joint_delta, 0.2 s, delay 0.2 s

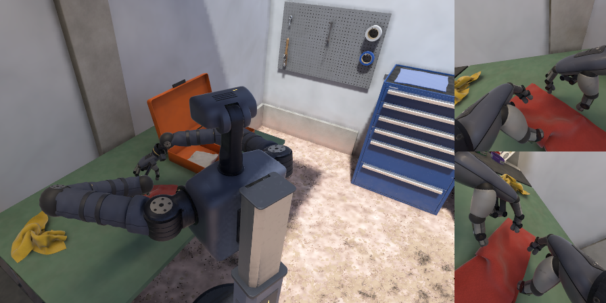R joints 77 14 -86 75 81 -48 0, 586 84 869, -4 6 -100, 49 87 3, 65, tips 15 7 124, 24 86 126, 6 87 125, -10 40 66, -21 39 59. L joints 94 47 -119 127 25 -73 145, 520 154 875, 31 -36 -88, -81 -58 -5, 65, tips 15 -7 125, 24 -87 125, 6 -87 125, -10 -41 66, -22 -39 59. Torso joints 651. Base. Camera -513 429 1803, 66 -48 -58, -59 -81 1

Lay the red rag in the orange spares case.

R497469510446551473400499t500500500i500499500m500500500r500500500l500500500 L474474527508531431558500t500499500m500499500r500500500l501500500 T502 B500500500
